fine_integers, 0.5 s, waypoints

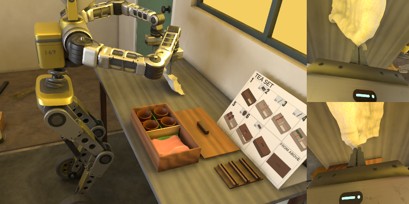R 492 -123 150, 0 0 -100, 100 5 0, 2. L 483 80 153, 0 0 -100, -100 -4 0, 1. Base. Camera -58 -1337 803, 31 79 -53, 94 -32 7
49179,-12294,14986,21596,22795,-44,172,48266,7991,15279,-22645,21765,87,125,0,0,0

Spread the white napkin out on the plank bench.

49429,-12633,21385,21695,22701,-44,0,48645,8031,21669,-22636,21773,91,0,-1,0,1
